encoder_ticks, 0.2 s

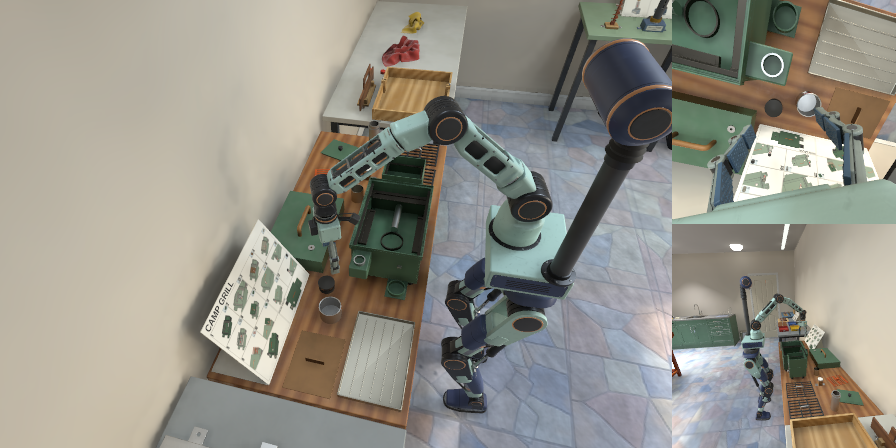R joints -9 41 11 86 -9 55 -5, 567 153 226, -1 -1 -100, -47 88 -1, 102. Torso joints 398. Base. Camera 301 971 1304, 19 -65 -74, -97 -23 -5
1945,2512,2169,3024,1943,2674,1986,102,398,0,0,2048

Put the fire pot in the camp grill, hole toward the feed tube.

1900,2571,2168,3021,1925,2613,2007,102,398,0,0,2048
